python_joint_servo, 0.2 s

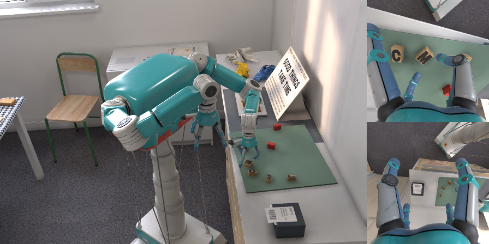R joints 99 53 -60 90 -72 110 154, 447 -183 438, -1 0 -100, 0 100 0, 126, tips 0 -73 123, 72 0 123, 0 72 123, -72 0 123. L joints 46 38 -55 105 -122 99 -108, 405 186 70, -1 5 -100, -99 -12 0, 49, tips 0 31 123, 96 0 108, 0 -31 123, -90 0 114. Torso joints 546. Base. Camera 1110 -1042 1288, -55 60 -58, 77 63 -8
right.servo_j([1.728, 0.917, -1.041, 1.578, -1.250, 1.918, 2.691])
right.gripper.move(0.126)
right.move_thumb(0.000, -0.073, 0.123)
right.move_index(0.072, 0.000, 0.123)
right.move_middle(0.000, 0.072, 0.123)
right.move_ring(-0.072, 0.000, 0.123)
left.servo_j([0.798, 0.671, -0.954, 1.837, -2.121, 1.726, -1.887])
left.gripper.move(0.049)
left.move_thumb(0.000, 0.031, 0.123)
left.move_index(0.096, 0.000, 0.108)
left.move_middle(0.000, -0.031, 0.123)
left.move_ring(-0.090, 0.000, 0.114)
torso.move(0.546)
base.move(0.000, 0.000, 0.000)

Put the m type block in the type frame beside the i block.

right.servo_j([1.727, 0.917, -1.042, 1.579, -1.251, 1.916, 2.692])
left.servo_j([0.804, 0.648, -0.977, 1.814, -2.142, 1.705, -1.931])
left.move_thumb(0.000, 0.030, 0.123)
left.move_index(0.097, 0.000, 0.108)
left.move_ring(-0.094, 0.000, 0.110)
